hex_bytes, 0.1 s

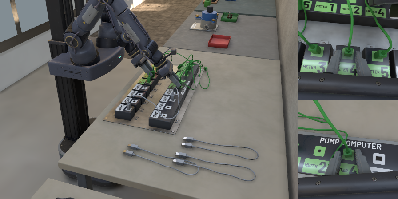R 142 686 1339, 64 76 -9, -13 -1 -99, 30. L 8 688 1459, 62 76 -21, -32 0 -95, 30. Base. Camera 754, 0 50 86, 100 0 0

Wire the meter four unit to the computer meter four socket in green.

8048037F8800800800BA57FD7FB7F1800800800BA6800800800
